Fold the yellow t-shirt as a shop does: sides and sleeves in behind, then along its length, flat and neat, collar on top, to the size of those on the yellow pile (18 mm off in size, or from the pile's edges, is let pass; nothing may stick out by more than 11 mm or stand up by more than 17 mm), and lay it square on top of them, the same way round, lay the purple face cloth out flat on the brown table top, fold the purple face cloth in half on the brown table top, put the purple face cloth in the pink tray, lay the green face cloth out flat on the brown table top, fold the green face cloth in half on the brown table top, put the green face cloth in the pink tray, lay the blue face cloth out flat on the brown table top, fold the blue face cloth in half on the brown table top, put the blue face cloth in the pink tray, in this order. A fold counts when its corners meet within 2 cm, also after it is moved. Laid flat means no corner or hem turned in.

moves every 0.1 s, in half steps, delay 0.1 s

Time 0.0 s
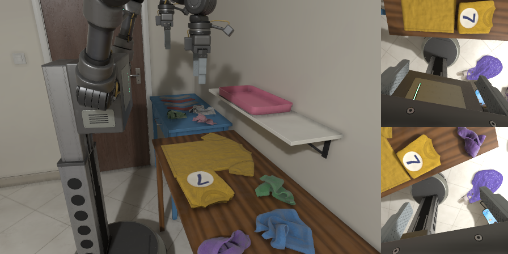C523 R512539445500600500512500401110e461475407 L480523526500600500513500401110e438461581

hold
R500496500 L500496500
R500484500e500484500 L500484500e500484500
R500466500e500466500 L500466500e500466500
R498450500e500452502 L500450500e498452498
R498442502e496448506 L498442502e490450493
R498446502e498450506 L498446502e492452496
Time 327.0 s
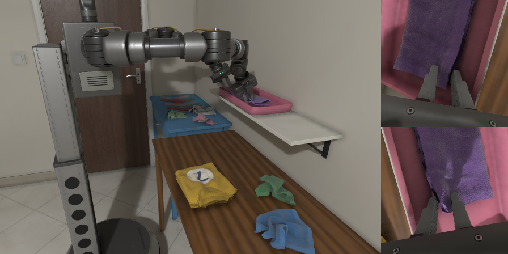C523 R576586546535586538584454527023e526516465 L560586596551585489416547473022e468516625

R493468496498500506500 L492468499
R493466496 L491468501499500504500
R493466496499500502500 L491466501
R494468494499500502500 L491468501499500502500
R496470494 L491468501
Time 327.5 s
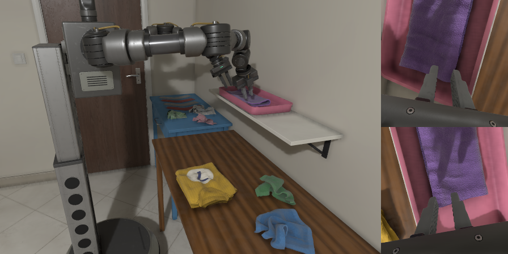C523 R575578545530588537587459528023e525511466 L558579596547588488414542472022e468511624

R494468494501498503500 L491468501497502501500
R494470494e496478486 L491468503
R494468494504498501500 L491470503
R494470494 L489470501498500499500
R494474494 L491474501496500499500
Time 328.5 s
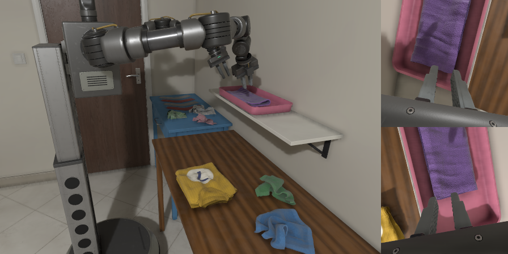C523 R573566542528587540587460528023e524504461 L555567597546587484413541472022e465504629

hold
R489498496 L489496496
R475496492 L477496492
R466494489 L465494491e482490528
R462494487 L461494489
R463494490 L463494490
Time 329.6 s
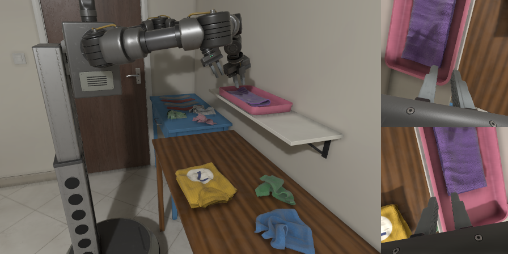C523 R563565539528587540587459528023e524503454 L545565594547587484413541472022e460502636

hold
R492500491499500497538 L490500499498500499538
R487500483495498496500 L477502499496498501500
R479500468494498494500 L461504497492498504500
R472500457492498491500 L448504497488498504500
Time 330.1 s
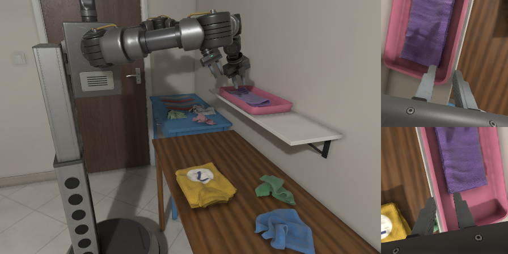C523 R562565538529588539586459529037e523503453 L543565593546587483413541471035e459503638

R467502441489500488500e489486452 L435508498484498503500
R465502434488498485500 L427510497482496504500
R468504430486498485500 L421512497481496506500
R473508430484498484500e485484455 L419514496481498506500
R485510430484498484500e484476461 L419518496479498506500
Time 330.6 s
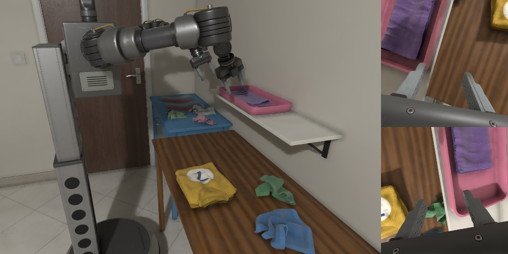C523 R555566523538587531581453534061e521501442 L527567593544586473413533464060e450508650

R496512431484496484500e484484459 L420518499477496505500
R504518432486494485500e486502460 L420520499475494504500
R509524434488492485500e485512455 L422522499474494502500
R511532434488492485500e486524453 L425524498473494499500
R513538435488492485500 L427526499473494499500
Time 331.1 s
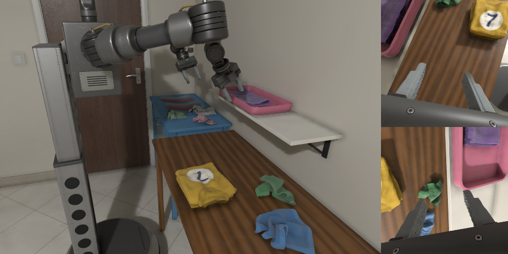C523 R553570506549584523573447543061e517499431 L508572592543581459414523454060e435517664

R513544437488492485500 L429528499475494500500e418542542
R515550437487492487500 L430530502475494500500
R516554440489492488500 L434530501477494501500
R515556442489494488500 L439530501477494501500
R514556446492494487500 L445528501477494501500
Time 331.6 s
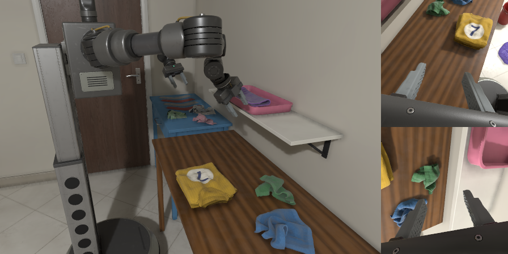C523 R557581491557580518563444554061e513509419 L490579592546570445417512446060e415529675

R513556447491494489500 L448530504479494499500
R513552454493494489500 L454526504481494500500
R511546460492496491500 L461524502485496499500
R508534469494496494500 L472518501487498500500
R506522481497498495500 L480512502492498499500
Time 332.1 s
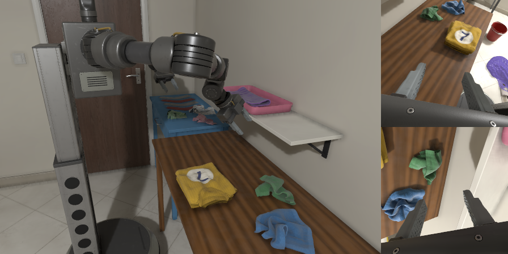C523 R560594478563576515555443561061e507519409 L478586593549560437420502440060e397537678

R504512489499498497500
hold
hold
L500502500
hold
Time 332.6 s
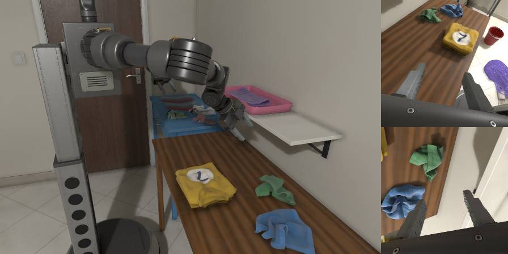C523 R561597476564575515553443563061e505521407 L475587593550557435420501439060e393538678

R500502500 L500504500
R500512500e502514501 L500512500e503508499
R500528500e502528501 L500528500e502524501
R500544500e502544501 L500544500e500544500
R501554503e500554500 L500554500e500554500
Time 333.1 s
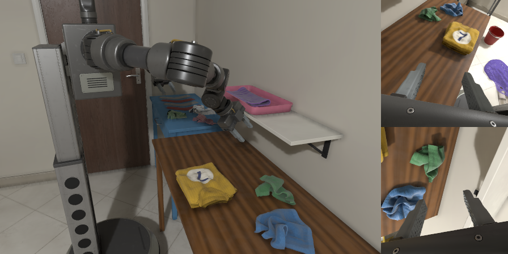C523 R561600475564575515553443563061e505524407 L475590593550558435420501439060e394541678

R499562502e500558500 L500562500e501558498
R500558500e500556500 L500558500e501554498
R498552499e500550500 L498552499e500550500
R500546500e500546500 L500544500e500546500
R498546499e500546500 L500546500e500548500
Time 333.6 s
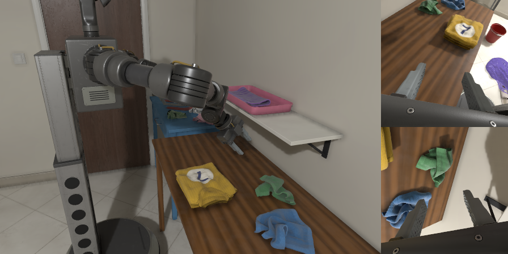C523 R561614476564575515553443563061e505537407 L475604593550557435420500439060e393554678

R500548500e500550500 L500548500e500550500
R500548500e500550500 L500548500e500548500
R500544500e500548500 L500544500e500546500
R500534500e500540500 L500534500e499540502
R500520500e500526500 L498520499e500526500
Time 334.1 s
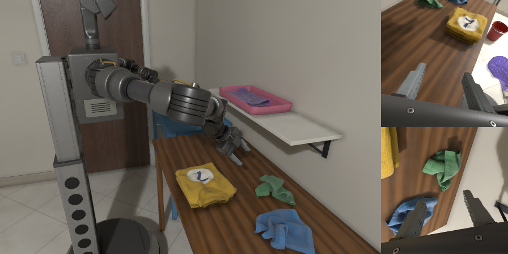C523 R561626476564575515553443563061e505549407 L475616593550557435420500439060e393566678

hold
hold
hold
hold
hold
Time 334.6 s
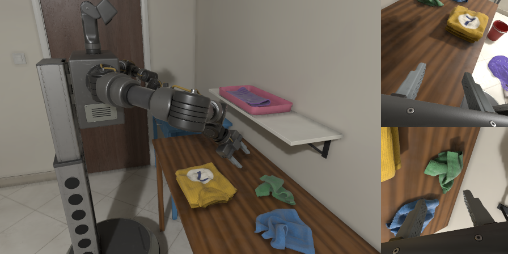C523 R561628476564575515553443563061e505553407 L475619593550557435420501439060e393569678

R508512501
R517522499
R532534500
R542540499500502500500
R551544500
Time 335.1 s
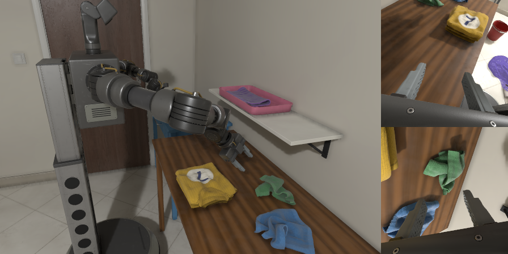C523 R566633476564575515553443563061e506555408 L475619593550557435420501439060e393569678

R554542501
R556536502
R559532501 L500500500
R561528501e520510530
R560524503
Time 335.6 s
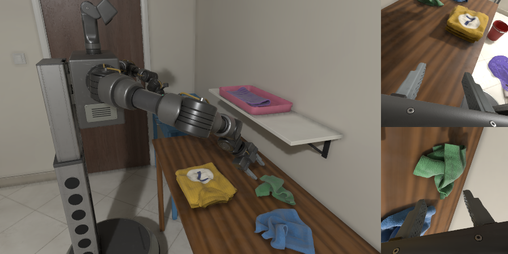C523 R580643476564575514553443562061e510560414 L475619593550557435420501439060e393569678

R551516504
R537512504
R519506500
hold
hold
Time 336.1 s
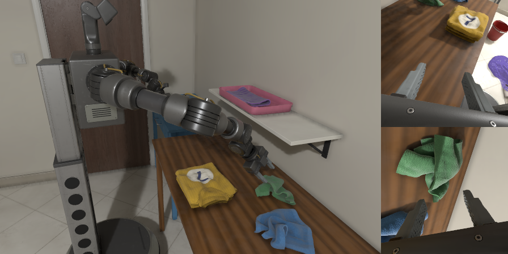C523 R590646477564575514553443562061e514562421 L475619593550557435420500439060e393569678

hold
R500500500
R500500500500500500495
R497500501499498502500
R495502503495494503500
R491506503490490505495
R489510503487486508500
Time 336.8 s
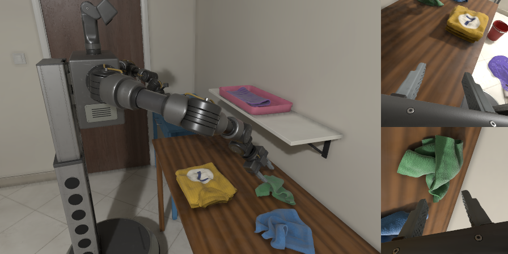C523 R589647477564576514553444564056e514562421 L475619593550557435420501439060e393569678

R488514504484482511495
R488516504484482511500
R489518503484482511495
R489520503482482511500
R489522503482480511495
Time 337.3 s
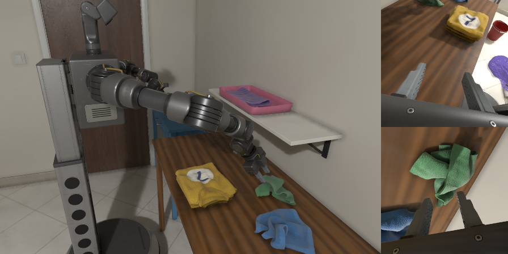C523 R586650477555583512547457577041e516561425 L475619593550557435420500439060e393569678

R489522501482480511500
R492522499483482513500
R494524500481482513500
R494526500482482511500
R494528500482482511500
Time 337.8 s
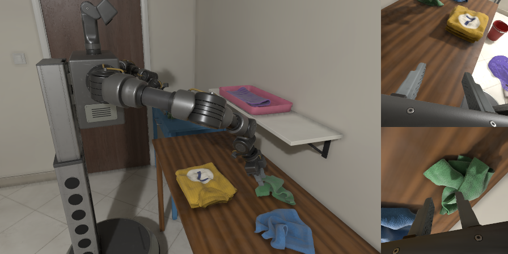C523 R584656478544589507536475590036e519561432 L475619593550557435420501439060e393569678

R494530498484482511497
R496530499486484510500
R497524497487488506500
R498518499492490506500
hold
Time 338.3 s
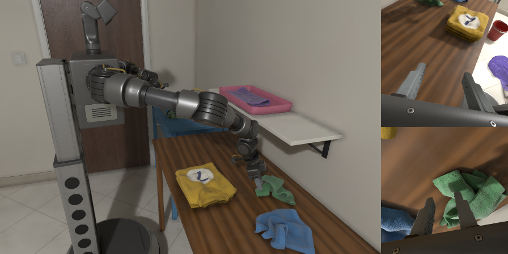C523 R583663477536593500524490596033e522563441 L475619593550557435420500439060e393569678

hold
hold
R500506500498500499500e500496506
R500514500
R500520500
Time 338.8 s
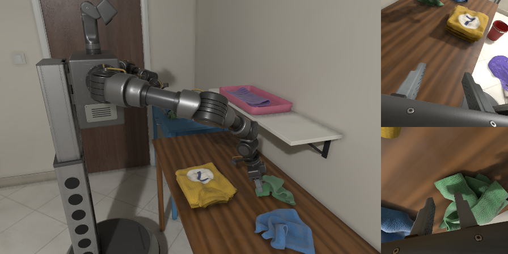C523 R583665477535594499522493597033e522563443 L475619593550557435420501439060e393569678

R498524499
R499524497
R499524497
R499522497498502499500
R500518500
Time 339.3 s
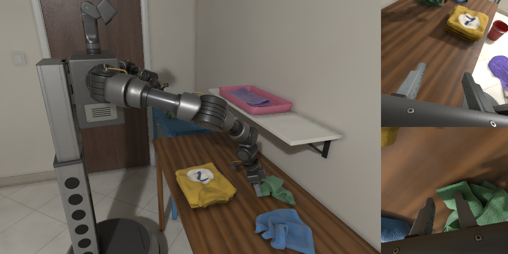C523 R583671477535594499522493597033e522567445 L475619593550557435420501439060e393569678

hold
R500504500
hold
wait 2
R500502500
R502506501
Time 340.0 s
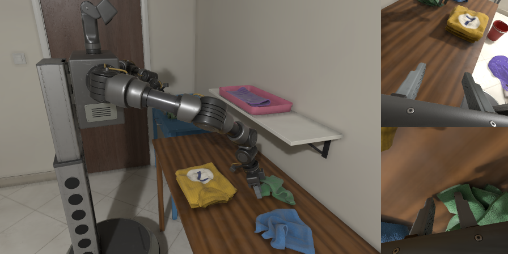C523 R583673477535594498523494597033e522569446 L475619593550557435420501439060e393569678

R502508501
R502506501
R502506501
hold
hold
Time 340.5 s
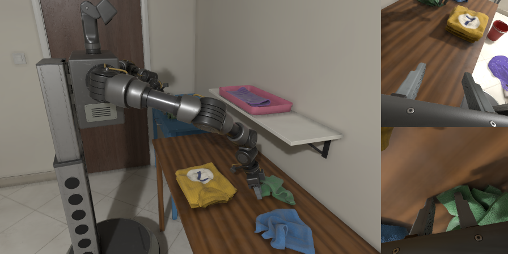C523 R583674477535594498523493597032e522570447 L475619593550557435420501439060e393569678

R501504498
hold
hold
R503504499
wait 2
R500506500
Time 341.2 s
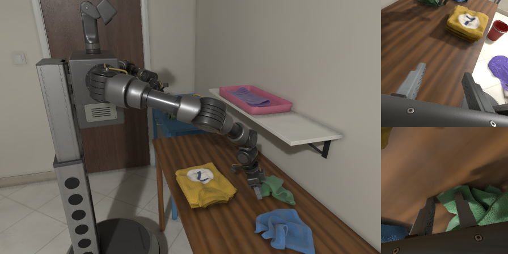C523 R583674477535593498523493597033e522570447 L475619593550557435420501439060e393569678

hold
R500504500500500500497
hold
R501504503
R501504504499500502497
R502504507
R502504507499500502497
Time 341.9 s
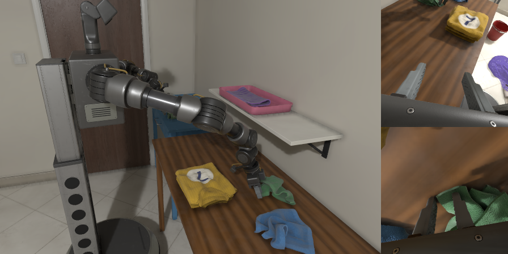C523 R583674478535594498523493597026e522570447 L475619593550557435420501439060e393569678

R502504507
R502506507500500500497
R502504507
R501504504500500500497
hold
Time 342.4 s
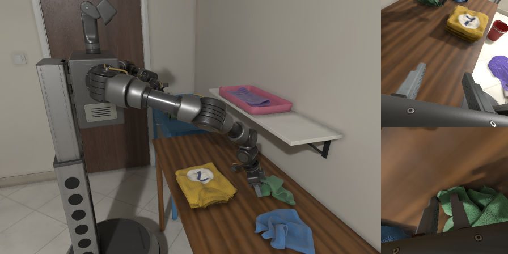C523 R584674479535594499523493597017e522570449 L475619593550557435420501439060e393569678

R500506500500500500497
hold
R500506500499500502497
hold
R501506498497500501497
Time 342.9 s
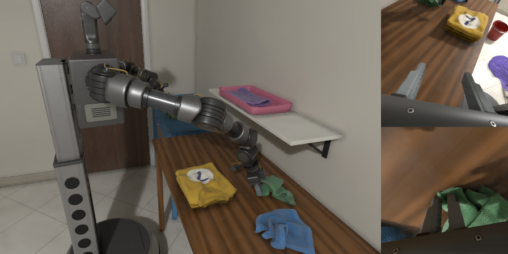C523 R584674480535594499523493597011e522570449 L475619593550557435420501439060e393569678

hold
R499506497500500500500
hold
hold
R501506498498500499497
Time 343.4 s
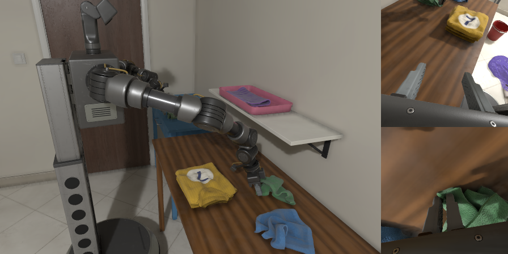C523 R584674480535594499523493597008e522570449 L475619593550557435420501439060e393569678

hold
R501506498499500502497
hold
hold
R499502497500500500504
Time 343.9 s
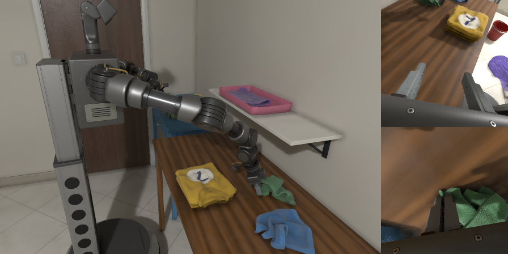C523 R584673480535594498523493597003e522570450 L475619593550557435420501439060e393569678

R499498497
R501490498
R501476498
R501460498
R496448494506504496500
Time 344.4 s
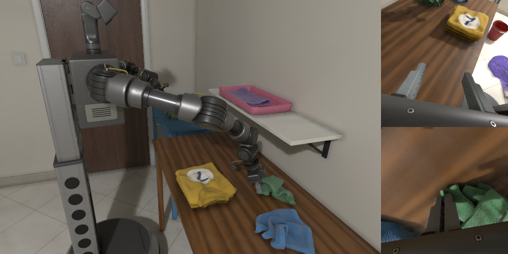C523 R584669479535594498523493597003e522567447 L475619593550557435420500439060e393569678

R491440491513510494500
R483438482517512493500
R480438477520512492500
R475442473518512491500
R473442472517512493500
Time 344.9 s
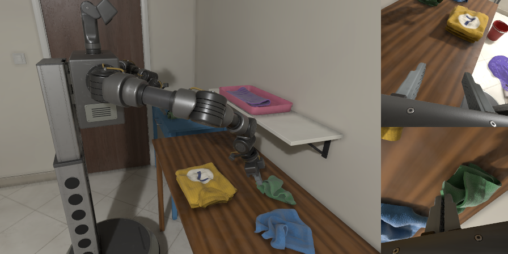C523 R581656476541591506530480593003e519560433 L475619593550557435420500439060e393569678

R473440472517512493500
R477440473517512493500
R483438475516514495500
R487434481516514497500e472470453
R491432484515516501500
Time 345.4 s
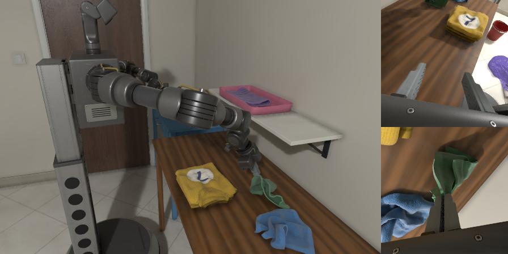C523 R575640469547587514538466586003e511554415 L475619593550557435420501439060e393569678

R492430487513516504500
R491430489511516506500
R494430487511518504500
R494430487511518504500
R495430490511516504500
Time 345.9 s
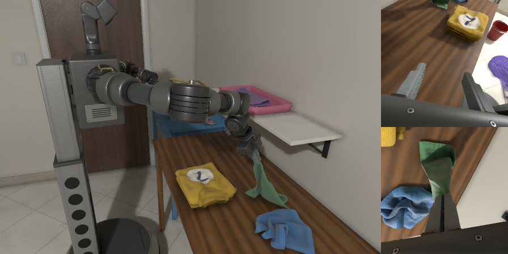C523 R573623466547587516551458575003e505547407 L475619593550557435420500439060e393569678

R494430492511516506500
R496430492511516504500
R496432492511516504500e490470492
R498436493509514503500
R499444496509514505500
